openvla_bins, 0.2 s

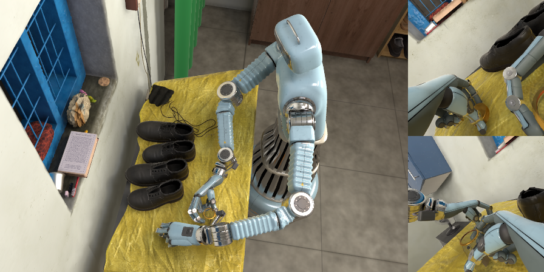R 21 305 1509, 38 92 -12, -90 33 -29, 53, tips 16 53 128, 26 121 128, 7 123 127, -9 63 72, -21 61 62. L -109 376 1488, -7 54 84, 97 22 -6, 41, tips 17 -60 127, 26 -118 127, 7 -119 127, -9 -63 72, -20 -61 63. Camera 2195, 7 -54 -84

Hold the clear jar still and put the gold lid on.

128 128 128 128 128 128 73 129 142 127 127 120 128 127 119 128 128 127 125 128 128 125 128 128 128 128 128 128 58 129 115 127 127 136 127 129 136 127 128 129 125 128 128 125
